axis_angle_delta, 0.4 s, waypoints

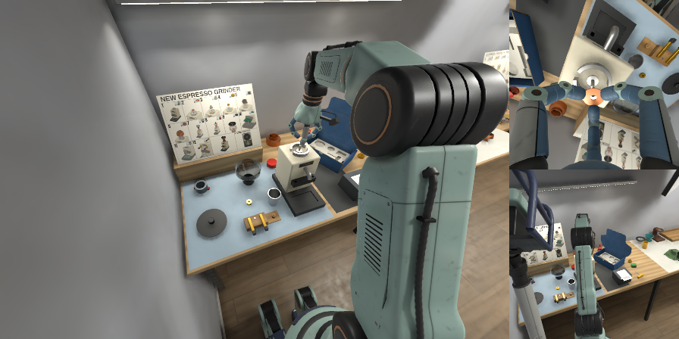R 511 -144 1069, 1 0 -100, -1 100 0, 24, tips 0 -22 132, 17 9 132, -17 9 132. Base. Camera 53 187 1462, 66 -20 -72, -29 -96 0

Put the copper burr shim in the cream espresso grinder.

position: 0.0 -0.1 -0.9; gripper: 1.0; thumb: 0.0 0.3 -0.2; index: -0.5 -0.3 -0.3; middle: 0.5 -0.3 -0.3
